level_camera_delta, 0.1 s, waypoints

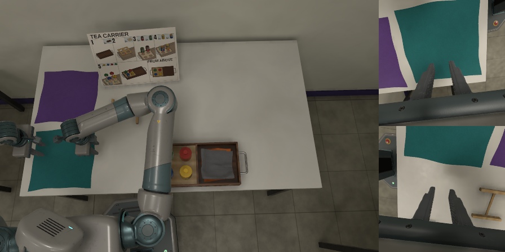R -418 1244 314, 0 100 0, -3 0 100, 34. L -657 1244 307, 0 100 0, 4 0 -100, 34. Base. Camera 1417, 0 95 32, 100 0 0

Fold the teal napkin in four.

R501500500500500500500 L501500500500499500500 B504534503
